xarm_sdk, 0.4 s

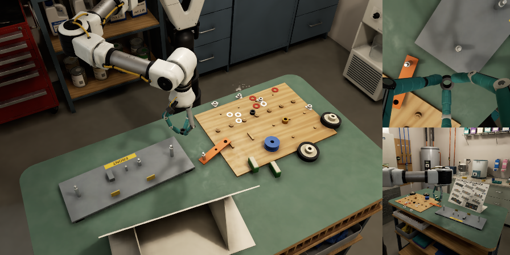R 539 -254 116, -1 -1 -100, -99 -14 1, 16, tips 0 -13 199, 14 7 199, -12 8 199. Base. Camera 1349 -593 1066, -62 28 -73, 44 90 -2
arm.set_servo_cartesian([539.0, -254.2, 116.2, 179.2, -0.6, -81.9])
arm.set_gripper_position(78)
arm.move_thumb(0.0, -13.5, 198.8)
arm.move_index(13.5, 7.3, 199.4)
arm.move_middle(-12.2, 7.5, 199.3)
base.move(0.0, 0.0, 0.0)

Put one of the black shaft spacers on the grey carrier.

arm.set_servo_cartesian([548.0, -303.1, 116.4, 179.3, -0.8, -81.9])
arm.set_gripper_position(5)
arm.move_thumb(0.0, -6.3, 196.8)
arm.move_index(0.7, 0.2, 194.3)
arm.move_middle(0.0, 1.6, 194.9)
